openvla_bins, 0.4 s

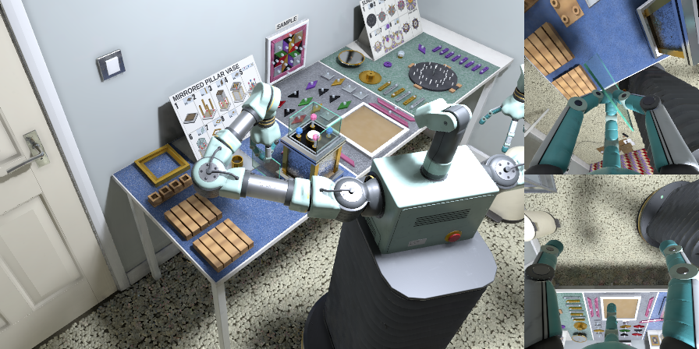R 822 -142 1612, 0 69 73, -98 15 -15, 142, tips 0 -82 147, 71 41 147, -71 41 147. L 10 -56 1515, 1 67 74, 73 -51 46, 0, tips 0 10 146, 6 -4 146, -6 -4 145. Base. Camera 1329, 1 -68 -73

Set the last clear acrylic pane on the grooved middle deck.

128 128 128 128 128 128 255 128 128 128 128 128 128 128 128 128 167 64 121 130 125 126 0 128 128 128 128 128 128 128 128 128 128 128 128
